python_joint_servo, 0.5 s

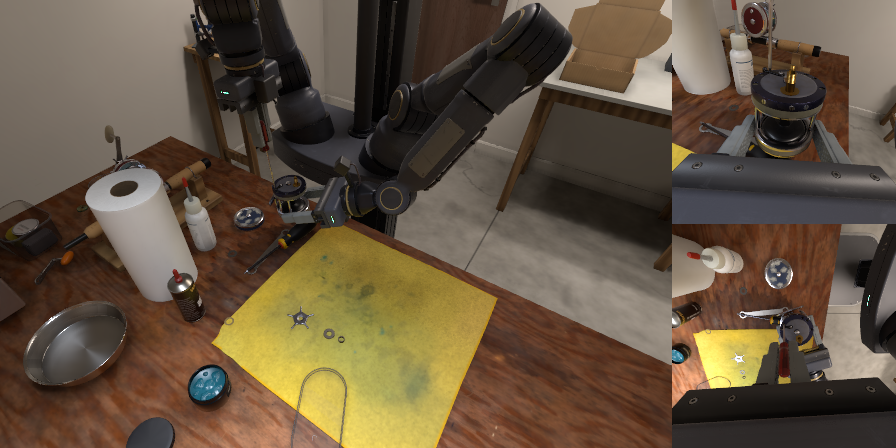R joints -44 38 -7 67 -7 86 -55, 445 65 244, -3 7 -100, -100 -9 2, 11. L joints 42 34 27 125 65 41 28, 412 99 73, 30 -89 -34, -95 -32 0, 69. Torso joints 528. Base. Camera 863 514 594, -60 -41 -69, -56 83 0
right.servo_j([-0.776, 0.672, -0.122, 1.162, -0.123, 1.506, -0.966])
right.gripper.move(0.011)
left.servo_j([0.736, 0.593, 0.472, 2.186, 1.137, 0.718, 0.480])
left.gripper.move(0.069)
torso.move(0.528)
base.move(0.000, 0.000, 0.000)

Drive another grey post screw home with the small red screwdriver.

right.servo_j([-0.643, 0.675, 0.124, 1.157, -0.266, 1.518, -2.058])
right.gripper.move(0.000)
left.servo_j([0.737, 0.592, 0.472, 2.187, 1.137, 0.721, 0.480])
left.gripper.move(0.059)
